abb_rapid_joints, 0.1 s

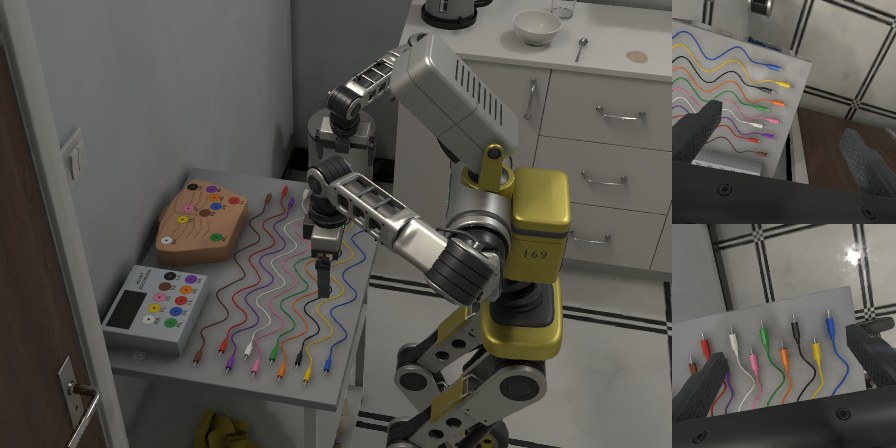R joints 106 62 -99 124 89 -107 -28, 360 -300 144, 2 -33 -94, -100 3 -3, 110. L joints -7 132 34 117 -42 89 -138, 314 253 303, 0 0 -100, 0 100 0, 110. Torso joints 362. Base. Camera 135 1433 1436, 11 -75 -65, -99 -15 1
T_ROB_R: MoveAbsJ [106.0,62.0,-98.8,124.2,88.8,-106.6,-27.9], vmax, fine, tool0;
T_ROB_R: g_MoveTo 110.0;
T_ROB_L: MoveAbsJ [-6.6,132.0,34.2,116.6,-42.4,89.3,-138.1], vmax, fine, tool0;
T_ROB_L: g_MoveTo 110.0;
Set_torso [362.5];
Set_base [0.0,0.0,0.0];

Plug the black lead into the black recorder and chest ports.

T_ROB_R: MoveAbsJ [106.1,62.5,-98.9,124.5,89.8,-107.8,-27.9], vmax, fine, tool0;
